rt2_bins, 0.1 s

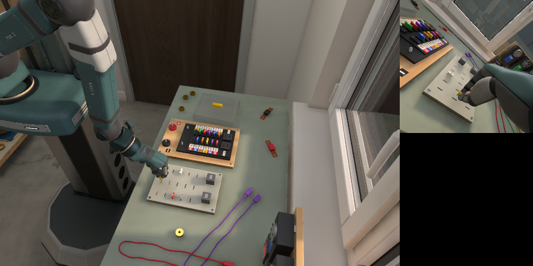R 79 414 754, 1 9 -100, 8 99 9, 0, tips 15 38 124, 16 53 126, 6 44 66. Base. Camera 576 662 1533, -66 -15 -73, -22 98 -1

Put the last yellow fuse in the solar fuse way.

0 133 138 132 128 128 126 255 128 128 128 128 128 128 128 128 126 128 128 128
